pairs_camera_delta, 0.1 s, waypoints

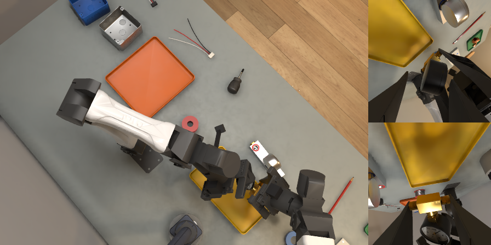R 201 192 1049, -63 -24 74, -58 78 -24, 59. L 152 149 1013, 57 59 57, 78 -17 -60, 66. Camera 1970, 0 -22 -98

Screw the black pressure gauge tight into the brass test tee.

R: position x=-1 y=+0 z=+0 rotation rx=-0.3 ry=-0.1 rz=+0.4 grip=-10 | L: position x=+2 y=-2 z=+0 rotation rx=-11.8 ry=-12.4 rz=-11.6 grip=+6
